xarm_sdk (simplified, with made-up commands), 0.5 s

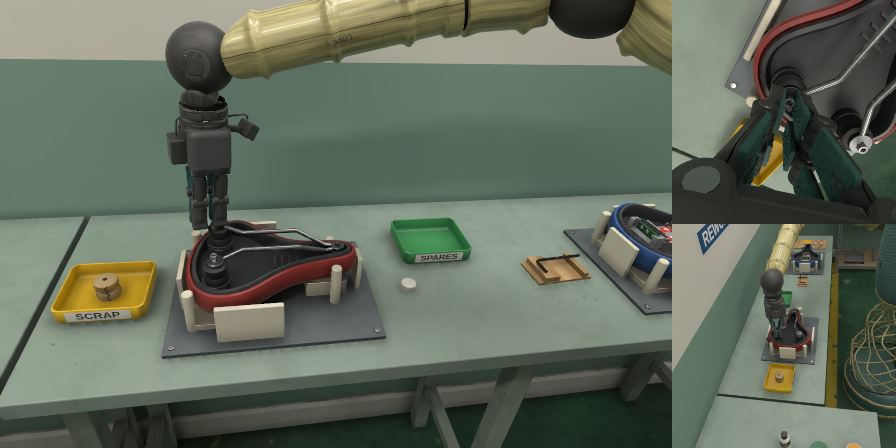R 700 377 122, -2 7 -100, -99 -16 1, 10. Camera 87 383 511, 78 -27 -56, -30 -95 5
arm.set_servo_cartesian([700.1, 377.1, 122.4, 179.5, 4.1, -81.1])
arm.set_gripper_position(78)

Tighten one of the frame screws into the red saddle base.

arm.set_servo_cartesian([691.9, 372.8, 125.3, 180.0, 4.1, -44.6])
arm.set_gripper_position(136)
